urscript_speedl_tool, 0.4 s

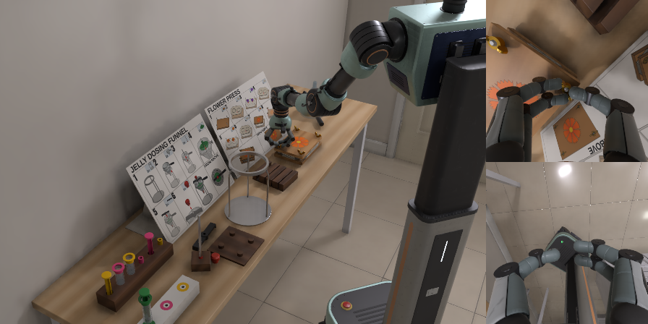R 900 1122 1831, -2 100 1, 85 2 -53, 19, tips 0 -18 129, 12 17 130, -12 18 131. L 159 1179 1875, 0 100 0, -100 0 -4, 3, tips 0 12 129, 12 -13 131, -12 -4 129. Base. Camera 1229, 0 56 83, 100 -1 0

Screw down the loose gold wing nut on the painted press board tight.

speedl(in_tool([0.000, 0.000, 0.000, 0.00, 0.00, 0.00]), a=5) # right
rq_move(217) # right
set_thumb([0.000, 0.000, 0.000]) # right
set_index([0.000, 0.000, 0.000]) # right
set_middle([0.000, 0.000, 0.000]) # right
speedl(in_tool([0.000, 0.000, 0.001, 0.00, 0.00, 0.00]), a=5) # left
rq_move(235) # left
set_thumb([0.000, 0.038, 0.018]) # left
set_index([0.000, -0.048, 0.022]) # left
set_middle([0.000, -0.024, 0.010]) # left
set_base([0.000, 0.000, 0.000])
